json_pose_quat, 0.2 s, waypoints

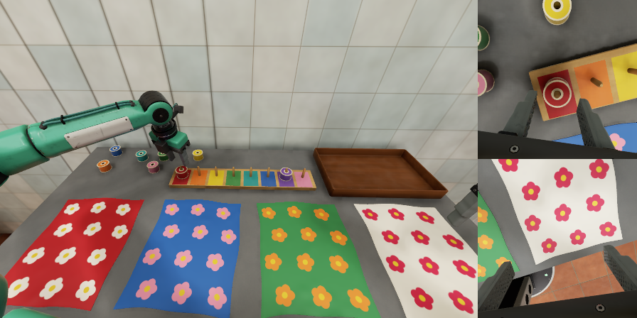R 426 -389 211, 0 0 -100, 0 -100 0, 110. L 613 323 93, 18 -2 -98, -26 -97 -3, 50. Base. Head 11 39. Camera 138 17 526, 76 15 -63, 20 -98 0
{"right": {"position": [0.426, -0.389, 0.211], "rotation": [0.000, -1.000, 0.000, 0.001], "gripper": 0.110}, "left": {"position": [0.613, 0.323, 0.093], "rotation": [0.001, -0.987, 0.130, -0.092], "gripper": 0.050}, "base": [0.000, 0.000, 0.000], "head": [0.200, 0.682]}

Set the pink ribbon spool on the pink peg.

{"left": {"position": [0.614, 0.325, 0.094]}}
